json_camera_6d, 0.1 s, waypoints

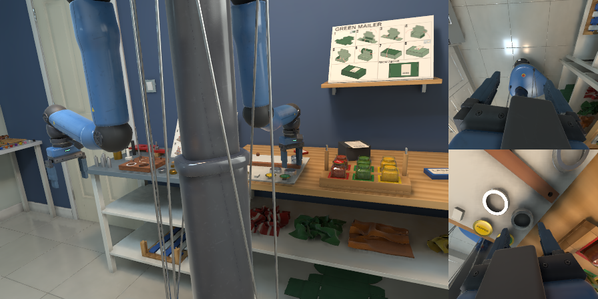R 292 60 1337, 7 96 26, 94 -16 31, 61. L -536 104 1077, 7 96 26, 61 -25 75, 94. Base. Camera 1284, -7 -96 -26
{"right": {"position": [0.292, 0.060, 1.337], "rotation": [-0.342, -0.218, 0.914, 0.937, -0.156, 0.314], "gripper": 0.061}, "left": {"position": [-0.536, 0.104, 1.077], "rotation": [-0.787, -0.103, 0.608, 0.612, -0.248, 0.751], "gripper": 0.094}, "base": [0.000, 0.000, 0.000]}

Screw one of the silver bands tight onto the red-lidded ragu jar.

{"right": {"position": [0.291, 0.087, 1.354], "rotation": [-0.342, -0.218, 0.914, 0.937, -0.156, 0.314], "gripper": 0.061}, "left": {"position": [-0.536, 0.104, 1.077], "rotation": [-0.787, -0.103, 0.608, 0.612, -0.248, 0.751], "gripper": 0.094}, "base": [0.000, 0.000, 0.000]}
